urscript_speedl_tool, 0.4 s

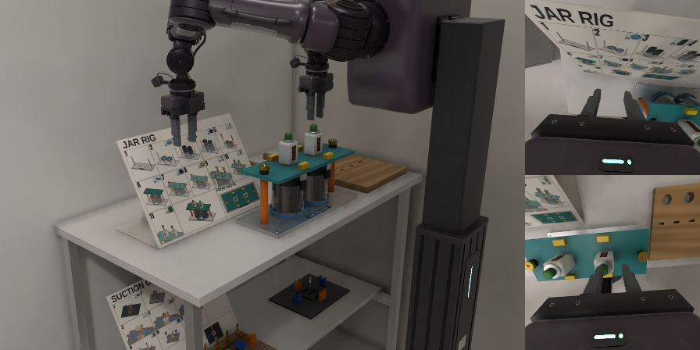R 157 397 1677, -1 100 0, 65 0 76, 35. L -204 410 1454, 0 100 1, 65 -1 76, 42. Base. Camera 653, 0 33 94, 100 0 0

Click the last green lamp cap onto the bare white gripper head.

speedl(in_tool([0.093, 0.211, -0.050, 0.00, 0.00, 0.00]), a=5) # right
rq_move(174) # right
speedl(in_tool([0.000, 0.003, -0.001, 0.00, 0.00, 0.00]), a=5) # left
rq_move(157) # left
set_base([0.000, 0.000, 0.000])
